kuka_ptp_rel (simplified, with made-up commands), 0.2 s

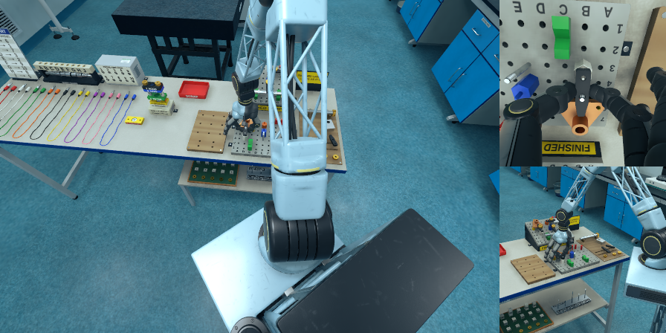R joints 30 39 11 115 -15 25 -59, 611 -218 67, 3 0 -100, 64 77 1, 14, tips 0 -20 175, 30 95 176, 0 17 178, -30 95 177. Torso joints 625. Camera -2 165 876, 44 -29 -85, -55 -83 0

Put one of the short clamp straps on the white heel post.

PTP_REL {A1 -0.07, A2 0.24, A3 -0.09, A4 -0.02, A5 -0.07, A6 -0.23, A7 0.06}
GRIP(0.0)
